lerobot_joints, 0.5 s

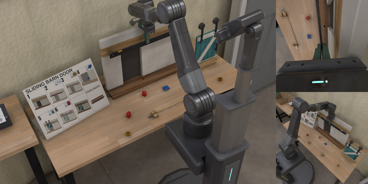R joints -4 42 64 0 75 89, 646 -28 311, -1 0 -100, 100 8 -1, 5. Torso joints 485. Base. Camera -846 713 1430, 68 -30 -67, -44 -90 -4
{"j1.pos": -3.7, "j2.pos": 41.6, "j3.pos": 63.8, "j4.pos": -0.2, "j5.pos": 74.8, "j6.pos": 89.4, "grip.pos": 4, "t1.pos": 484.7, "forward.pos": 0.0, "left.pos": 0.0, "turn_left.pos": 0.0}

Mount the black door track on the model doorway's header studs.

{"j1.pos": -3.7, "j2.pos": 42.9, "j3.pos": 61.1, "j4.pos": -0.3, "j5.pos": 75.9, "j6.pos": 89.6, "grip.pos": 0, "t1.pos": 484.9, "forward.pos": 0.0, "left.pos": -0.1, "turn_left.pos": 0.0}
